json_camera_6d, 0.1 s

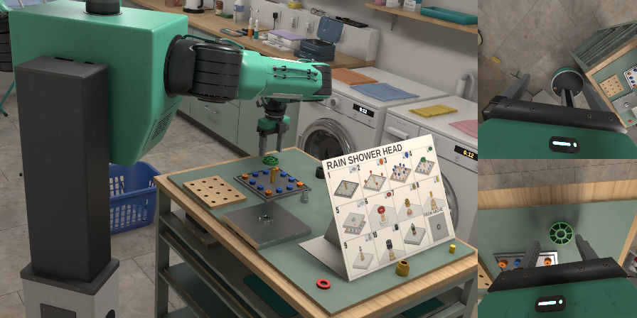R 110 -29 1989, -8 91 40, 75 -21 63, 72. L -438 -394 1859, -7 91 41, 96 17 -22, 110. Base. Camera 837, 7 -91 -41
{"right": {"position": [0.110, -0.029, 1.989], "rotation": [-0.656, -0.349, 0.669, 0.750, -0.208, 0.628], "gripper": 0.072}, "left": {"position": [-0.438, -0.394, 1.859], "rotation": [0.266, -0.376, 0.888, 0.961, 0.172, -0.215], "gripper": 0.110}, "base": [0.000, 0.000, 0.000]}

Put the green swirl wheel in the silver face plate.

{"right": {"position": [0.111, -0.018, 2.001], "rotation": [-0.657, -0.349, 0.668, 0.750, -0.216, 0.625], "gripper": 0.072}, "left": {"position": [-0.438, -0.393, 1.859], "rotation": [0.266, -0.375, 0.888, 0.961, 0.171, -0.216], "gripper": 0.110}, "base": [0.000, 0.000, 0.000]}
